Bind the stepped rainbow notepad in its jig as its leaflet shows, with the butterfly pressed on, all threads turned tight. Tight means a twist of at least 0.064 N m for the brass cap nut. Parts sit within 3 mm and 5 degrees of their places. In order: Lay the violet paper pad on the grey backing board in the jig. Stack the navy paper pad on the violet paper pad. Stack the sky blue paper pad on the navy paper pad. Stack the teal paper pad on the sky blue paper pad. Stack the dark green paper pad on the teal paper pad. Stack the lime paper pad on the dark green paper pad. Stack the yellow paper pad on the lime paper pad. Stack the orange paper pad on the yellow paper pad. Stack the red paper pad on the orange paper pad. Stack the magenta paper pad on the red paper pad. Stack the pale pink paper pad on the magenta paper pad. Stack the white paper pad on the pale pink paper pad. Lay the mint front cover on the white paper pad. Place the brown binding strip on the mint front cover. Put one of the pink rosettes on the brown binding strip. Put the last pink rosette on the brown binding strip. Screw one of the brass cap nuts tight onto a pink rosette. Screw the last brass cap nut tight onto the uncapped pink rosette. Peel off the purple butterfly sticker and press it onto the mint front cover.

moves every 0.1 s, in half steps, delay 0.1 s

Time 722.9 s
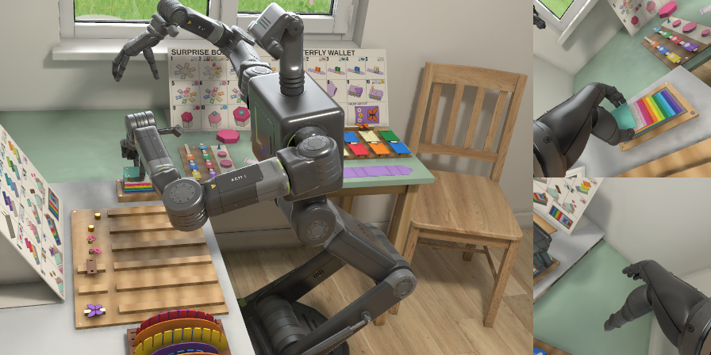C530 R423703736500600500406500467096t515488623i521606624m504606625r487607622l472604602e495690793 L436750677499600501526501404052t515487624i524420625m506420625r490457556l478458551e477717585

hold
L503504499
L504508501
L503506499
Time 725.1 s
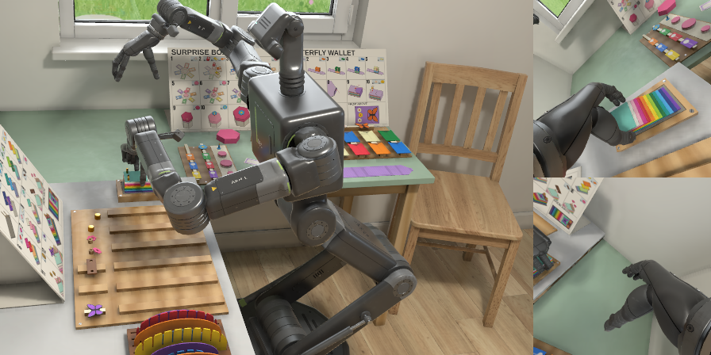C530 R423703736500600500406500467096t515488623i521606624m504606625r487607622l472604602e495690793 L436753677499600501526501403067t515494625i524413626m506412626r490458557l478459552e477719585

Lt500499500m500501500r500503504l501501506
Lr500502503
Lr500501503l500501504
Lr500500502l500500502
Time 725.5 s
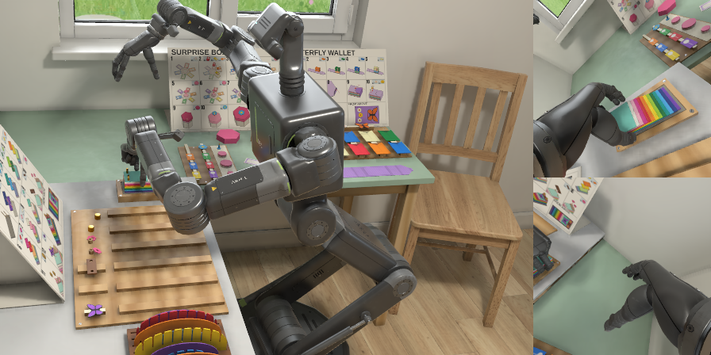C530 R423703736500600500406500467096t515488623i521606624m504606625r487607622l472604602e495690793 L436753677499600501526501403067t515494625i524412626m506412626r490461564l479461559e477719585

Ll500500501
Lr500499501
L503488499r500499501
L501470498r500499501
L497460478m500501500r500500501
